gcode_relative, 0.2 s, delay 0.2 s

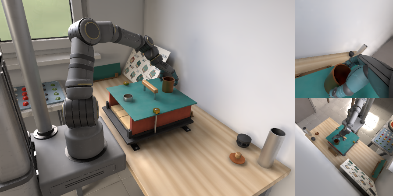R 520 151 196, 21 11 -97, 50 -87 1, 64, tips 13 1 105, 18 78 106, 3 78 105. Base. Camera -42 -590 601, 45 75 -48, 87 -50 4

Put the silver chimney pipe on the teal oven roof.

G91 G1 X-0.4 Y0.0 Z11.6 A0.0 B0.0 C0.0 S67.1
M100 (thumb) 0.0 1.9 0.1
